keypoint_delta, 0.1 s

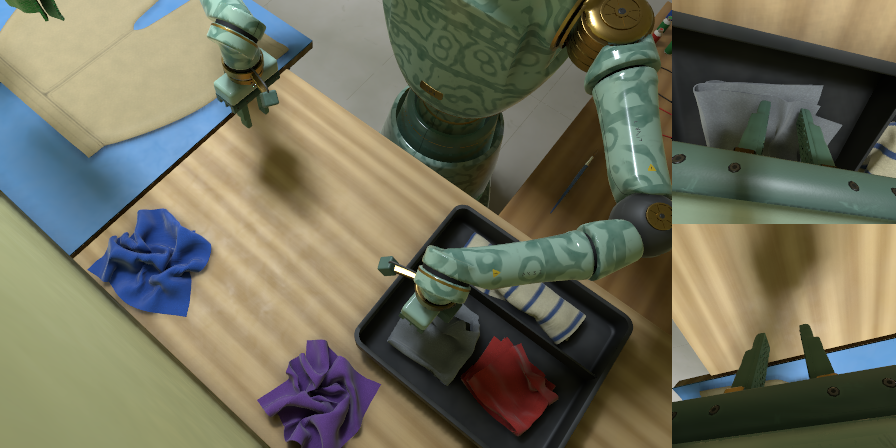R -145 831 604, 1 100 -2, -68 0 -73, 34. L 167 908 239, 1 100 0, 65 -1 76, 30. Base. Camera 933, 1 91 41, 100 -1 0

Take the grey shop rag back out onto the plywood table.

R500500500 L500503500500500501501500501 B500500500
